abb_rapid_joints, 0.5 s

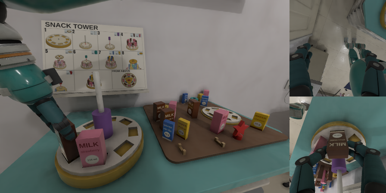R joints 113 27 -98 89 98 -81 64, 452 -7 119, 8 -24 -97, 95 32 0, 42, tips 0 -30 145, 12 29 147, -12 29 146. L joints 93 103 -52 126 -60 101 -38, 312 325 322, 0 0 -100, 0 -100 0, 126, tips 0 75 145, 12 -74 147, -12 -74 147. Torso joints 469. Base. Head -35 18. Camera 184 -53 263, 78 -54 -31, -57 -82 0
T_ROB_R: MoveAbsJ [113.2,26.9,-97.6,88.9,97.6,-81.0,63.6], vmax, fine, tool0;
T_ROB_R: g_MoveTo 41.8;
T_ROB_R: Set_thumb [0.0,-29.6,145.1];
T_ROB_R: Set_index [11.5,29.3,146.8];
T_ROB_R: Set_middle [-11.5,29.4,146.3];
T_ROB_L: MoveAbsJ [93.0,102.6,-51.6,126.2,-60.3,101.3,-38.4], vmax, fine, tool0;
T_ROB_L: g_MoveTo 126.1;
T_ROB_L: Set_thumb [0.0,75.1,145.4];
T_ROB_L: Set_index [11.5,-74.1,146.5];
T_ROB_L: Set_middle [-11.5,-74.1,146.5];
Set_torso [469.2];
Set_base [0.0,0.0,0.0];
Set_head [-34.8,18.0];

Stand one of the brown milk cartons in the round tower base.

T_ROB_R: MoveAbsJ [112.8,26.6,-97.6,88.8,97.2,-80.9,63.8], vmax, fine, tool0;
T_ROB_R: g_MoveTo 26.9;
T_ROB_R: Set_thumb [0.0,-14.6,141.0];
T_ROB_R: Set_index [11.5,17.4,144.3];
T_ROB_R: Set_middle [-11.5,18.5,144.0];
Set_base [-0.1,0.0,0.0];
Set_head [-34.7,18.0];
